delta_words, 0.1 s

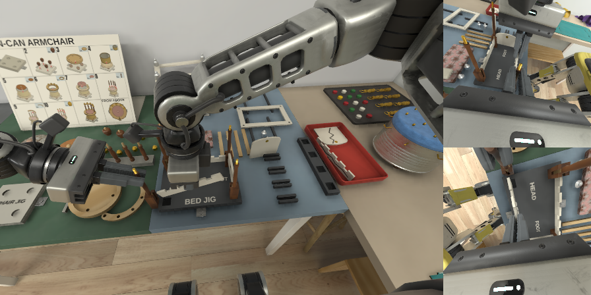R -73 344 200, -8 100 -1, -10 0 100, 4. L -168 310 191, 89 46 9, 10 0 -99, 8. Base. Head -6 49. Camera 443, 0 75 66, 100 0 0

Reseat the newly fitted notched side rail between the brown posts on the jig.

R up 4 tipaway 0 close 4 L up 1 tipaway 0 close 8 B500500500
